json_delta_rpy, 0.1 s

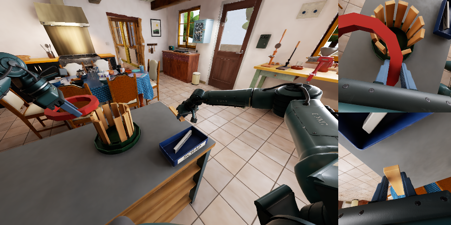R 614 -296 82, 51 11 -85, -8 99 8, 31. L 604 189 234, 16 -40 -90, -92 -38 0, 26. Base. Camera 113 -31 490, 78 -29 -56, -35 -94 0

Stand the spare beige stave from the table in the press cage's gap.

{"right": {"position": {"x": -2.6, "y": 8.3, "z": 5.1}, "rotation": {"roll": 1.7, "pitch": -0.1, "yaw": -3.6}, "grip": 0.00}, "left": {"grip": 0.00}}
